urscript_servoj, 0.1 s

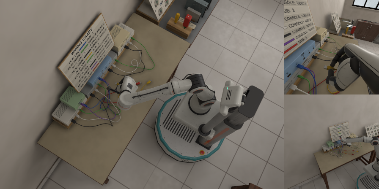R joints -45 19 84 -78 110 114, 590 263 154, 44 0 -90, -1 -100 0, 0, tips 25 50 154, 26 80 157, 9 64 89, -14 61 80, -31 60 72. Torso joints 375. Base. Camera 186 834 1973, 13 -31 -94, -85 -52 6
servoj([-0.7816, 0.3297, 1.4735, -1.3555, 1.9173, 1.9844])
rq_move(254)
set_thumb([0.025, 0.050, 0.154])
set_index([0.026, 0.080, 0.157])
set_middle([0.009, 0.064, 0.089])
set_ring([-0.014, 0.061, 0.080])
set_little([-0.031, 0.060, 0.072])
set_torso([0.375])
set_base([0.000, 0.000, 0.0000])

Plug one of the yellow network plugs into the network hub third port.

servoj([-0.7087, 0.4340, 1.3789, -1.3592, 1.9162, 2.0016])
rq_move(255)
set_thumb([0.026, 0.064, 0.148])
set_index([0.029, 0.066, 0.149])
set_middle([0.010, 0.064, 0.089])
set_ring([-0.015, 0.061, 0.080])
set_little([-0.030, 0.059, 0.072])
